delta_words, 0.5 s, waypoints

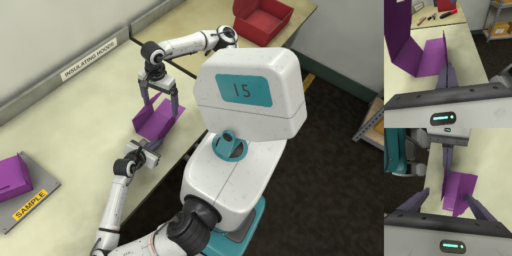R -28 920 730, 12 99 -7, -87 14 48, 119. L -27 1058 663, 42 50 76, 87 0 -48, 1. Base. Camera 1077, 8 82 57, 99 -10 0

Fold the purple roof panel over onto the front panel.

R right 51 down 52 near 27 tipaway 5 tipleft 9 close 1 L left 1 down 3 tipaway 0 close 1 B500500500
